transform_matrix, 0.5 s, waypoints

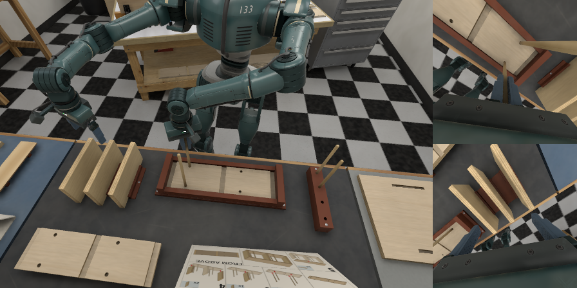R 565 -331 246, 0 -2 -100, -20 -98 2, 110. L 465 -34 173, 0 0 -100, 61 -79 0, 9. Base. Camera 876 208 803, -57 -18 -80, -31 95 1
right matrix: 0.980 -0.198 -0.004 0.565 -0.198 -0.980 -0.020 -0.331 0.000 0.020 -1.000 0.246; gripper: 0.110
left matrix: 0.794 0.608 0.000 0.465 0.608 -0.794 0.003 -0.034 0.002 -0.003 -1.000 0.173; gripper: 0.009
base: 0.000 0.000 0.000

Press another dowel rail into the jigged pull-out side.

right matrix: 0.980 -0.198 -0.006 0.567 -0.198 -0.980 -0.019 -0.331 -0.002 0.020 -1.000 0.245
left matrix: 0.795 0.607 0.000 0.465 0.607 -0.795 -0.001 -0.033 0.000 0.001 -1.000 0.172; gripper: 0.000
